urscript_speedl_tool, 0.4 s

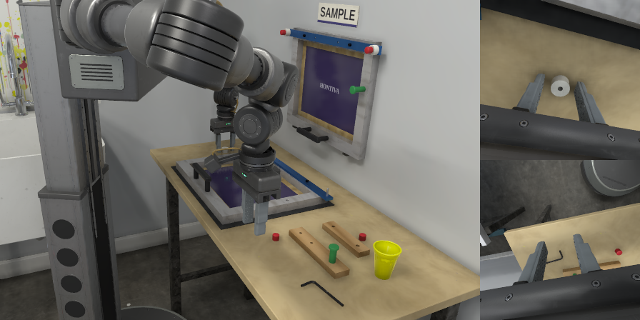R 40 433 745, 0 100 0, -44 0 90, 40. L -40 591 1577, 0 100 0, -90 0 -43, 46. Base. Camera 602, 1 37 93, 100 -3 0

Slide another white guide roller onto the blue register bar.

speedl(in_tool([0.000, 0.000, 0.000, 0.00, 0.00, 0.00]), a=5) # right
rq_move(162) # right
speedl(in_tool([-0.001, 0.001, 0.000, 0.00, 0.00, 0.01]), a=5) # left
rq_move(239) # left
set_base([0.000, 0.000, 0.000])
